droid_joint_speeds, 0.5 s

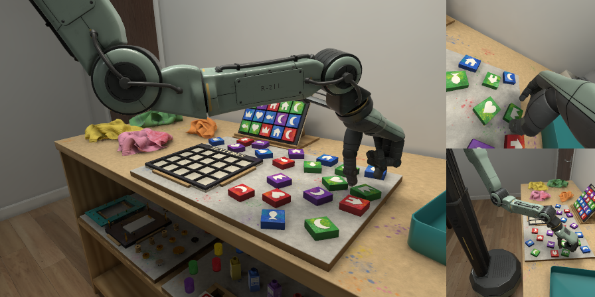R joints 38 21 74 9 -59 -15, 609 -361 68, 0 -1 -100, 90 -43 0, 33, tips 20 20 149, 20 92 150, 8 52 89, -13 48 80. Torso joints 798. Base. Camera -26 -542 348, 68 65 -33, 68 -73 -5

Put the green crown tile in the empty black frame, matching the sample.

[0.00, 0.01, -0.17, 0.02, 0.15, -0.03, 0.78, 0.000, 0.009, 0.000, 0.000, -0.010, 0.000, 0.000, 0.000, 0.000, 0.000, 0.000, 0.000, 0.000, 0.000, 0.000, 0.000]
